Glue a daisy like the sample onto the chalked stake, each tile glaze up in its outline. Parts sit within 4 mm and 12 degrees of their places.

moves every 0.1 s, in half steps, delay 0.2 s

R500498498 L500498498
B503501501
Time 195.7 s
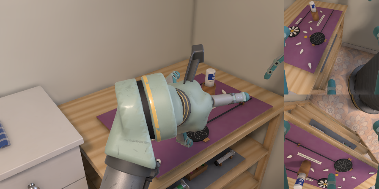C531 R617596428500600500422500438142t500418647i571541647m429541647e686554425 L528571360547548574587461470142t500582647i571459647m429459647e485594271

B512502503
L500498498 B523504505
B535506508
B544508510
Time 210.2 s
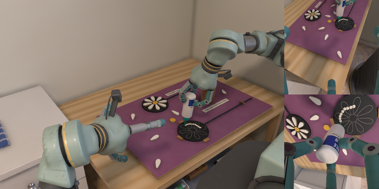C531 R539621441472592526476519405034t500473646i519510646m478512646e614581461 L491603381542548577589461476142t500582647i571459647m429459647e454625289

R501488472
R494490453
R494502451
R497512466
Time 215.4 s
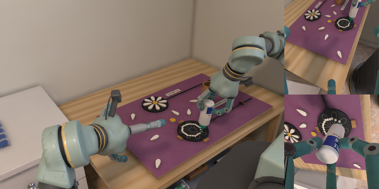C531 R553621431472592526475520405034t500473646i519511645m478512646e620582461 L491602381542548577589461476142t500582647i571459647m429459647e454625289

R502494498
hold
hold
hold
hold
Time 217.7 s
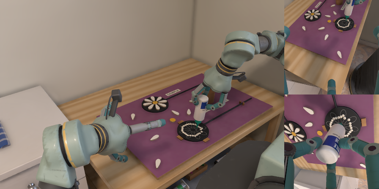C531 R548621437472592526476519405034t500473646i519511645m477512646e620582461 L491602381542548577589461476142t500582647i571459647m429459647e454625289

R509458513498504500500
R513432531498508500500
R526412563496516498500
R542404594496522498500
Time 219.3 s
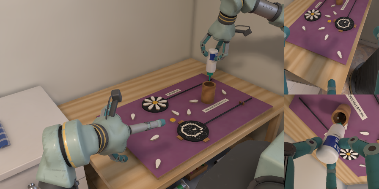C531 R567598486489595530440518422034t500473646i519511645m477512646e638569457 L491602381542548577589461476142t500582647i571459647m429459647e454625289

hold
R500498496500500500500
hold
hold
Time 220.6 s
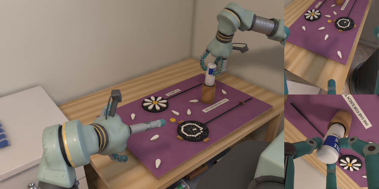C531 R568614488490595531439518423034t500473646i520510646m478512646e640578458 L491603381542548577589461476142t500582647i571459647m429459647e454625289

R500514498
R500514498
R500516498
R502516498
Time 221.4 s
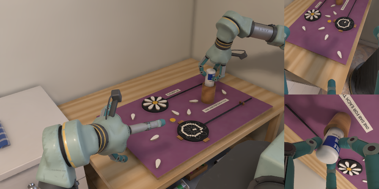C531 R568621488490595531439518423034t500473646i519510646m477512646e641581458 L491602381542548577589461476142t500582647i571459647m429459647e454625289

hold
Rt499506498i502501501m507493497
Rt500490504i513508504m493501503
Rt500469506i533520506m477512505
Rt500454502i540524502m461524503
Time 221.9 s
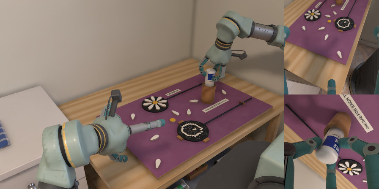C531 R568621488490594531439519423035t500473646i520511646m477512646e641582458 L491603381542548577589461476142t500582647i571459647m429459647e454625289

Rt500461498i538523497m461526499
Rt500476495i524514495m472519495
Rt500488496
R500498498t500493498
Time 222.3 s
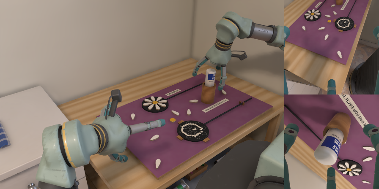C531 R568621488490595531439518423130t500427650i563537650m438535650e641582458 L491603381542548577589461476142t500582647i571459647m429459647e454625289

hold
Rt500498499
R502490496t500513500i493496500m507496500
R503474492t500513500i490494500m510494500
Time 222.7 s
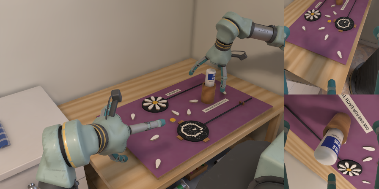C531 R568621488490595531439518423142t500417647i570541647m429541647e641582458 L491602381542548577589461476142t500582647i571459647m429459647e454625289

R505458488t500511499i491495499m510494499
R505442484t500507499i492495499m509495499
R506432482t500506500i491495499m510494500
R506420480t500505500i490494500m511494500
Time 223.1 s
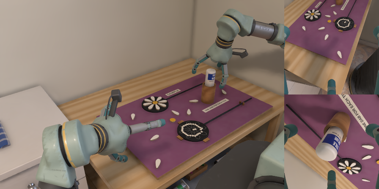C531 R568619487490595531439518423125t500430647i561535647m439535647e641581458 L491602381542548577589461476142t500582647i571459647m429459647e454625289

R502422478500494498500t500505500i490494500m511494500
R492434475499484494500t500506500i489494500m510494500
R480452472497472490500t500508500i490494500m510494500
R469468469497462486500t500509500i490494498m510494496
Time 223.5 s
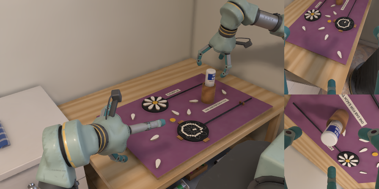C531 R569607484490595531440519422099t500438647i549528647m453527646e641575457 L491602381542548577589461476142t500582647i571459647m429459647e454625289

R457486464495450484500t500509500i490494494m510494493
R448502457494438479500t500509500i490494490m511494488
R440518454494428477500t500509499i489494488m511494489
R436528452494422477500t500512493i490494491m510494493
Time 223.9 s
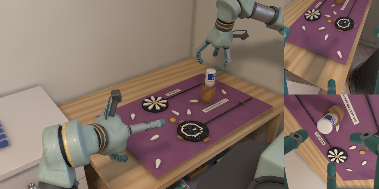C531 R564602479491596527459521411072t500449647i535520643m466520641e636569457 L491603381542548577589461476142t500582647i571459647m429459647e454625289

R434536452492420479500t500512490i490495496m508495498
R434542452492420479500t500512488i497499499m504497500
R434548452490420481500t500511492i496498500m503498500
R434552452491420483500t500508496
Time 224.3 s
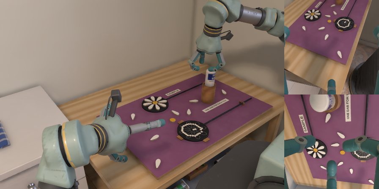C531 R555606473493598521495520402047t500462640i524514633m477514633e627568458 L491603381542548577589461476142t500582647i571459647m429459647e454625289

R434558454489420485500t500506499
R434564454489420487500t500500501i499499499m501499499
R434570454489420489500t500496502i496497498m504498498
R436572454489420491500t500503500i500499500m501500500
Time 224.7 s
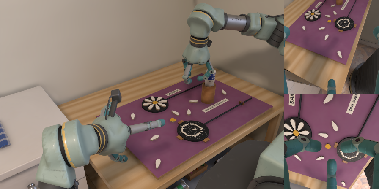C531 R543615465496599512543512411034t500474633i521512633m479512633e616569459 L491602381542548577589461476142t500582647i571459647m429459647e454625289

R441574459489426491500m499501501
R449574463491434493500m498501501
R459570470492448495500
R468564475494458497500i500501500
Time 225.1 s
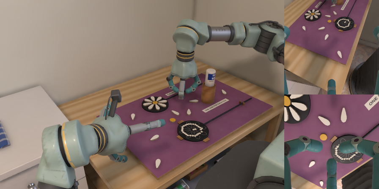C531 R533627458499600505577504436031t500476633i520511632m480511633e605573459 L491603381542548577589461476142t500582647i571459647m429459647e454625289

R478556482494470499500
R485548487496480500500
R491536493498488500500
R496520496
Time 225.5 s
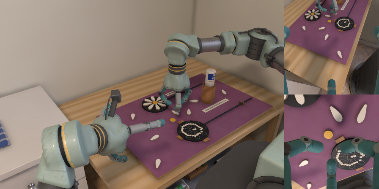C531 R528637454500600501589500455031t500477633i520512632m480512633e599579459 L490603381542548577589461476142t500582647i571459647m429459647e454625289

hold
hold
hold
R502498500
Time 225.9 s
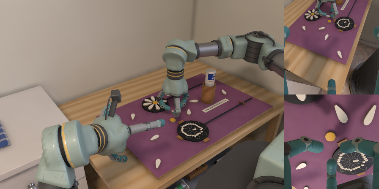C531 R527641454500600500591500458031t500477633i520512632m480512633e597581459 L490603381542548577589461476142t500582647i571459647m429459647e454625289

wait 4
R504496500
hold
hold
R502498500
hold
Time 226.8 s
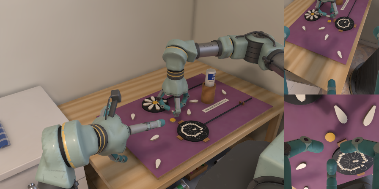C531 R527641454500600500591500458031t500477633i520512632m480512633e597581459 L491603381542548577589461476142t500582647i571459647m429459647e454625289

hold
R498530502
R495558506
R497572506
R500560504
R502536500
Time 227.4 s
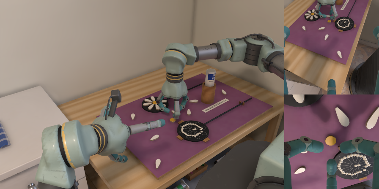C531 R526646455500600500591500458031t500477633i520512632m480512633e597583459 L491602381542548577589461476142t500582647i571459647m429459647e454625289

hold
R502504498
hold
hold
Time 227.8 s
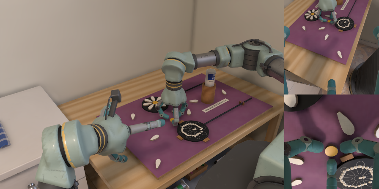C531 R526653455500600500591500458031t500477633i520512632m480512633e596588459 L491602381542548577589461476142t500582647i571459647m429459647e454625289

Rt500504500i497498500m504498500
Rt500505500i496497500
Rt500505500m505497500
Rt500504500i496497500m505497500
Rt500504500i496498500m505497500
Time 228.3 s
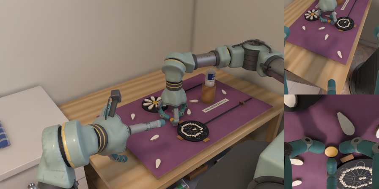C531 R526653455500600500591500458026t500480633i518511633m482510633e596588459 L490603381542548577589461476142t500582647i571459647m429459647e454625289

Rt500504500i496498500m505497500
Rt500502500i498499500m502499500
Rt500501498i497498497m503498497
Rt500503496i494496495m506497495
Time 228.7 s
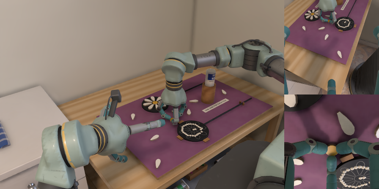C531 R526653455500600500591500458017t500484634i515508634m486508634e596588459 L491602381542548577589461476142t500582647i571459647m429459647e454625289

Rt500505496i492495494m508495494
R502496500i492496495m508496495
R502484498
R504470498
R511452489507500509500
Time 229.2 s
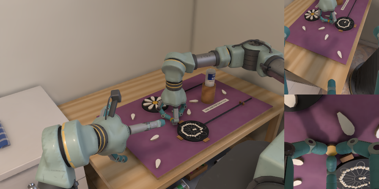C531 R526653455500600500591500458017t500483633i515508633m486508633e596588459 L490603381542548577589461476142t500582647i571459647m429459647e454625289

R526442476513500515500
R553444449520500522500
R577454427520500522500
R586478417507500509500
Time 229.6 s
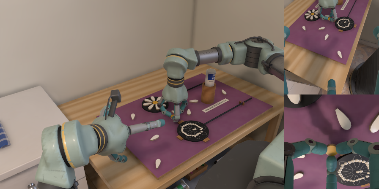C531 R527649454499600502591502458017t500483633i515508633m486508633e599585459 L490603381542548577589461476142t500582647i571459647m429459647e454625289

R579502423493500493500
R559524443482500482500
R537534463480500478500
R520528480486500483500
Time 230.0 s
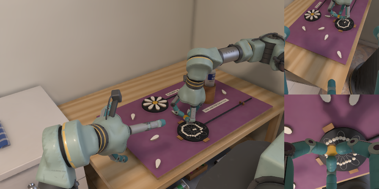C531 R538642443490599510590513459017t500483633i515508633m486508633e610584461 L491602381542548577589461476142t500582647i571459647m429459647e454625289

hold
R505506494496500496500
hold
hold
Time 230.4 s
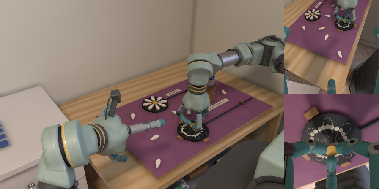C531 R543647438500600501591501458017t500483633i515508633m486508633e610586461 L490603381542548577589461476142t500582647i571459647m429459647e454625289

hold
R500506502
R498512502
R498518502500500502500
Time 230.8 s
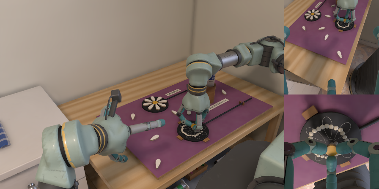C531 R543648438500600500591500458017t500483633i515508633m486508633e609586461 L491602381542548577589461476142t500582647i571459647m429459647e454625289

R500518500
R500512500
hold
hold
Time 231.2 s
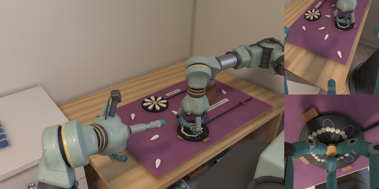C531 R543651438500600500591500458017t500483633i515508633m486508633e609588461 L490603381542548577589461476142t500582647i571459647m429459647e454625289

hold
Rt500502498i496498497m504498497
Rt500499500i499500500m500499500
Rt500498500i501501500m499501500
Rt500497500i503502500m497502500
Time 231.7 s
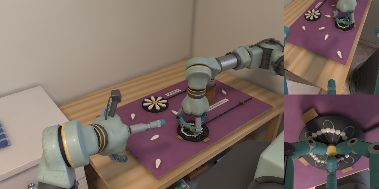C531 R543651438499600500591500458017t500483633i515508633m486508633e609589461 L491602381542548577589461476142t500582647i571459647m429459647e454625289

Rt500496500i504502500m496503500
Rt500495500i505503500m494504500
hold
hold
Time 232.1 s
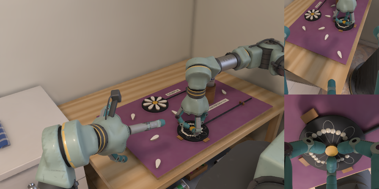C531 R543651438499600500591500458023t500480633i517509633m484509633e609589461 L490603381542548577589461476142t500582647i571459647m429459647e454625289

hold
hold
R502490498
R502478498
R494464503505496507500
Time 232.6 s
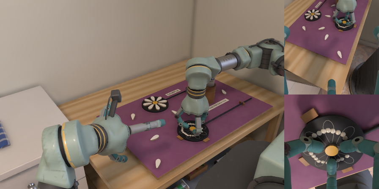C531 R543651438499600500591500458031t500477633i521512633m480512633e609589461 L491602381542548577589461476142t500582647i571459647m429459647e454625289

R479452510516488518500
R452446524531474531500
R418446537546458542500
R393452551552446543500
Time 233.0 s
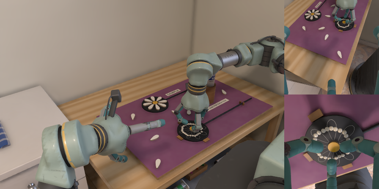C531 R542647439497600502592504460032t500477633i521512633m480512633e610586461 L491603381542548577589461476142t500582647i571459647m429459647e454625289

R374460559553438535500
R366468564546436522500
R362476566536436505500
R366482564521440488500
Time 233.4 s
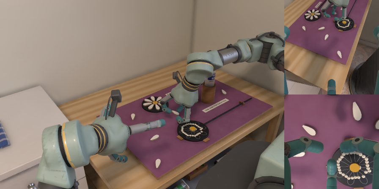C531 R524639448471592525594532493032t500477633i521512633m480512633e607583460 L491602381542548577589461476142t500582647i571459647m429459647e454625289

R378490559507446472500
R391496554497450464500
R409498546489458463500
R431502534485466467500
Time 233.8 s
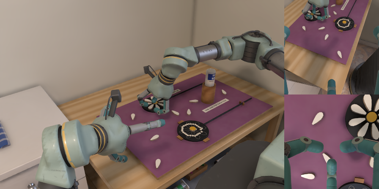C531 R505637457467591526593527524032t500477633i521512633m480512633e593580458 L491603381542548577589461476142t500582647i571459647m429459647e454625289

R448504525483474468500
R460508520483480470500
R466508517482484472500
R475508514486488479500
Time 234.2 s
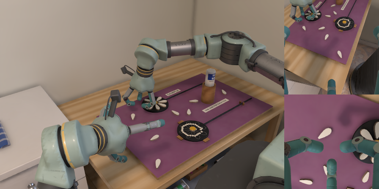C531 R492638463484598513590510542032t500477633i521512633m480512633e574577450 L490603381542548577589461476142t500582647i571459647m429459647e454625289

R483510509487492483500
R491514507491494485500
R496512504491496487500
R498506500495496491500
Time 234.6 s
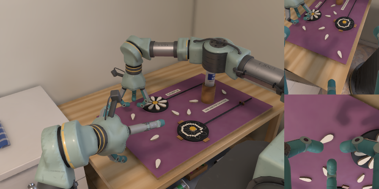C531 R488640465496600503588502548032t500477633i521512633m480512633e558578439 L490603381542548577589461476142t500582647i571459647m429459647e454625289

hold
hold
hold
hold
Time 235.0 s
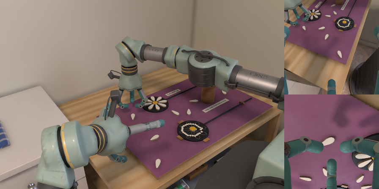C531 R486642466500600500587500550032t500477633i521512633m480512633e546583427 L490603381542548577589461476142t500582647i571459647m429459647e454625289

hold
hold
hold
R509528493t500501500i499500500m501499500e511514513
R509556489t500504499i496498498m504498498e524524528
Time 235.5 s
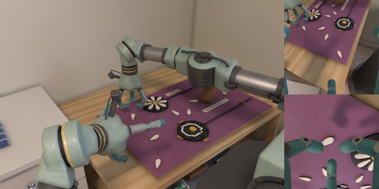C531 R486642466500600500587499549032t500477633i521512633m480512633e545584426 L490603381542548577589461476142t500582647i571459647m429459647e454625289

R511570487t500503500i497498500m503498500e525532530
R511558491t500502499i498499499m502498499e514532519
R509534495t500501500i499500500m501499500e502524504
R507516495t500501499i498499499m502499499e496516496
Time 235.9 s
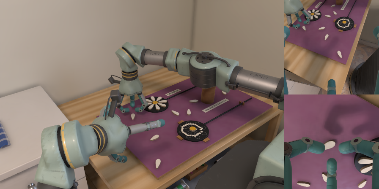C531 R487647465501600501587499549027t500479632i519511632m482511632e548586429 L490602381542548577589461476142t500582647i571459647m429459647e454625289

Rt500499500i500500501m500500501e494506495
Rt500501500i498498499m503499499
Rt500500501i500500501m499500501
hold
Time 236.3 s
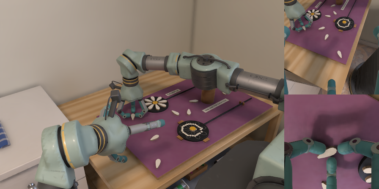C531 R487653465501600500587499549023t500480632i517510632m483510632e549588430 L490603381542548577589461476142t500582647i571459647m429459647e454625289

Ri501501501
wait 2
Rt500505500i496497500m505498500
hold
Rt500505500i495497500m505498500
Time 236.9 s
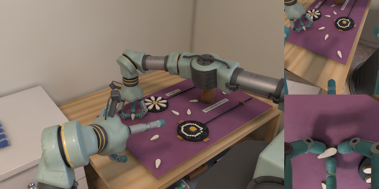C531 R487653465500600500587499549024t500480633i517510633m483509633e549588430 L490603381542548577589461476142t500582647i571459647m429459647e454625289

Rt500504500i495498500m505497500
Rt500500499i499500499m502499499
Rt500502498i496498497m504497496
Rt500504496i494496494m507495493
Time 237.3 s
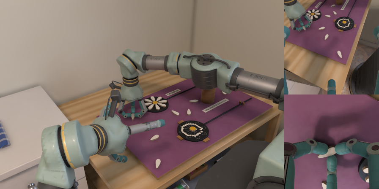C531 R487653465500600500587499549015t500485633i513508634m486508634e549588430 L490603381542548577589461476142t500582647i571459647m429459647e454625289

Rt500506496i493496495m508495494
R506490497
R506478497
R510470497502498502500
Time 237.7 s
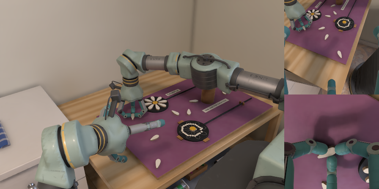C531 R487653465500600500587499549015t500484633i513507633m487508633e549588430 L490603381542548577589461476142t500582647i571459647m429459647e454625289

R517468493505494507500m507494494
R525472490507490511500
R529472489509488515500
R529474487511488515500
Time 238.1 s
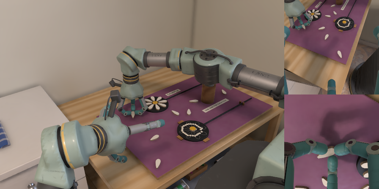C531 R487649465499600502586500551015t500484633i512507632m487509633e551585433 L490603381542548577589461476142t500582647i571459647m429459647e454625289

R530474485513486515500i495497497m506492494
R538478479516478518500
R552480475520470520500
R567482472526464522500
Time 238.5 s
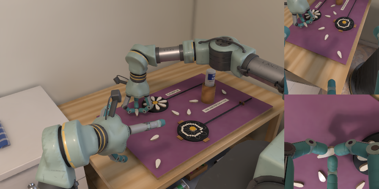C531 R491646463491599508582503557015t500484633i512507632m487509633e564579444 L491602381542548577589461476142t500582647i571459647m429459647e454625289

R575482467528458523500
R596482455533446515500t500504497i498499499m504493496
R620488443534430505500
R638494434525418488500t500505497
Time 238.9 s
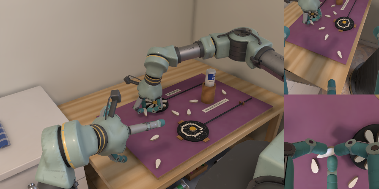C531 R499643460479596517572503569015t500484633i512506632m487509633e581575453 L490603381542548577589461476142t500582647i571459647m429459647e454625289

R647504433513412469500t500506496
R630512441494420453500i498498499m505493495
R607520451479432446500t500507495i497498498m506492494
R575526467470450449500
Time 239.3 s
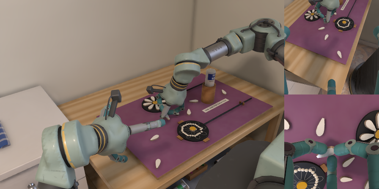C531 R520642450474594521534488593015t500483633i511506632m487508633e600570458 L491602381542548577589461476142t500582647i571459647m429459647e454625289

R548528478472466457500
R525520486478482472500
Rt500505497i499499500m504493496
R506502497
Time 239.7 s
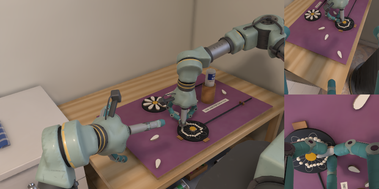C531 R533647444496600504505496600015t500483633i511506632m487508633e602567458 L490603381542548577589461476142t500582647i571459647m429459647e454625289

hold
R502498500500500500500t500506496
R502498500
hold
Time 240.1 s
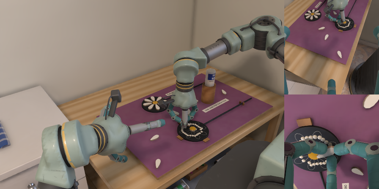C531 R534648444500600500503500600015t500483633i512506633m486508633e600568457 L491602381542548577589461476142t500582647i571459647m429459647e454625289

R500506500
R500514502
R500520502
R502520502
